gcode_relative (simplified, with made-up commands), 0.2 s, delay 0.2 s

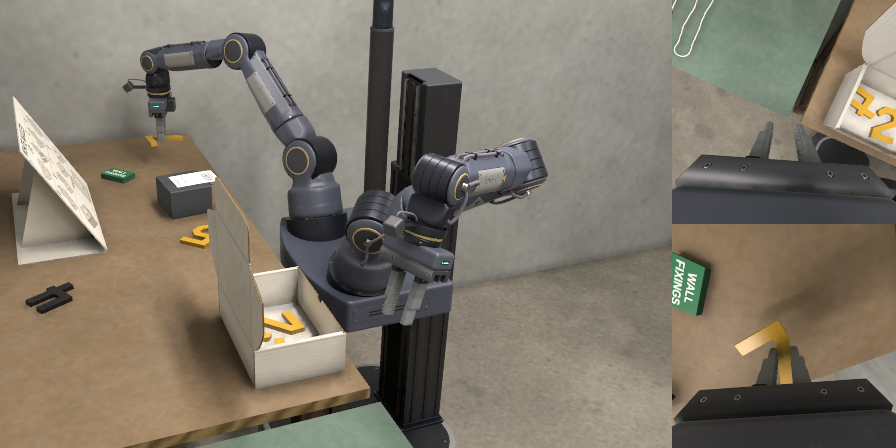R 354 -666 75, 0 0 -100, -32 -95 0, 17. L 205 603 181, 32 12 -94, 34 -94 0, 30. Base. Camera 708 1549 844, -34 -83 -43, -93 37 2

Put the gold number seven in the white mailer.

T1 G91 G1 X-0.8 Y0.4 Z3.3 A0.0 B0.0 C0.0 S0.1
